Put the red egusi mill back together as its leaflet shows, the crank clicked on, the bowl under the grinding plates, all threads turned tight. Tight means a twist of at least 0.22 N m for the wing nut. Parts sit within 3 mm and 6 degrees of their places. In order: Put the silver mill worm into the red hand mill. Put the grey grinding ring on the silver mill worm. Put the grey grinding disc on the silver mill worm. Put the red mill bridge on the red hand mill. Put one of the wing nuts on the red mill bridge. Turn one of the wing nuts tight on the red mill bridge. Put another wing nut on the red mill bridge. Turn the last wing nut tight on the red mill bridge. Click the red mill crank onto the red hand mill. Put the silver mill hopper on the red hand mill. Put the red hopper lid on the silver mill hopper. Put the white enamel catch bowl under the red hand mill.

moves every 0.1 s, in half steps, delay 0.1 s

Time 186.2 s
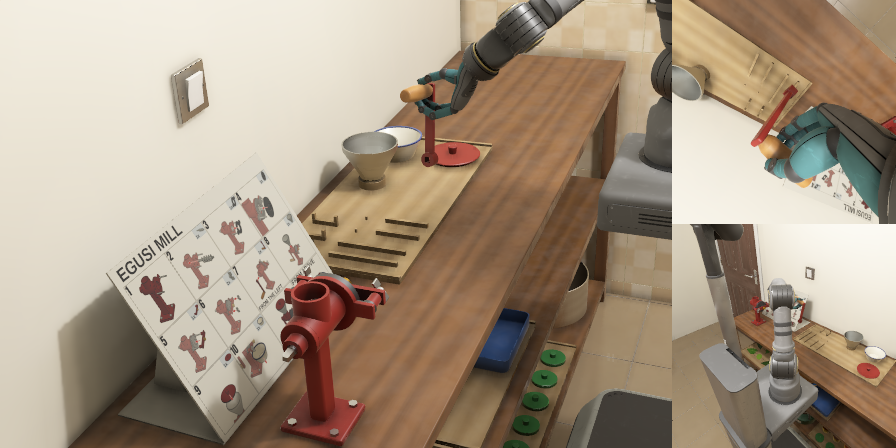C528 R525639625418509556497598480020t512524604i518556606m504557605e628588640

R490442434536478513500
R490456452526484510500
R495470468519488507500
R497484486
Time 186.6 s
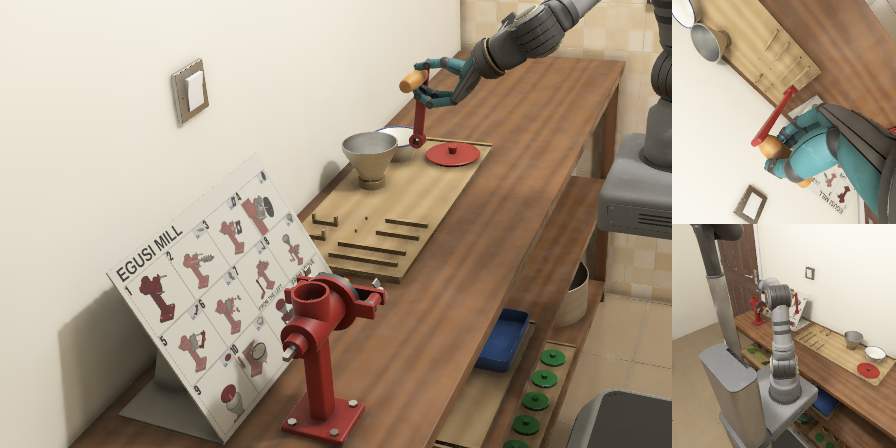C528 R523628611411490544490599503020t512524604i518556606m504557605e625590636

hold
hold
hold
hold
hold
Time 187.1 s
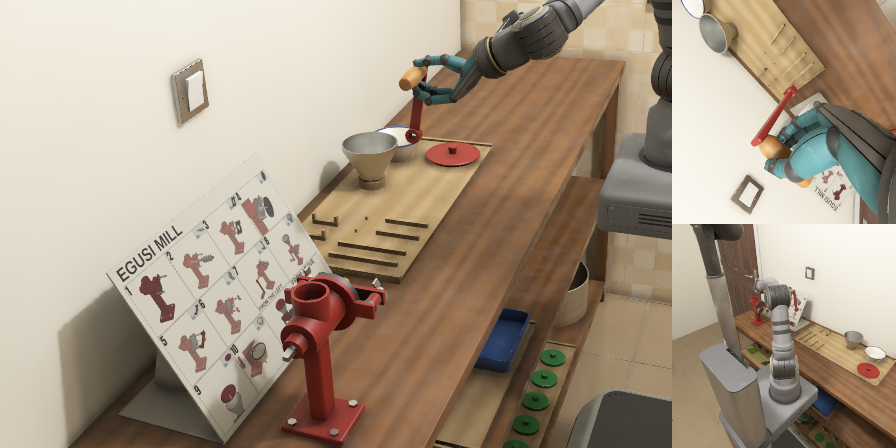C528 R523627610410488542489599505020t513524604i518556606m504557605e625590636

R500498504t502517495
R500498506
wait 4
B500504500
B500511500
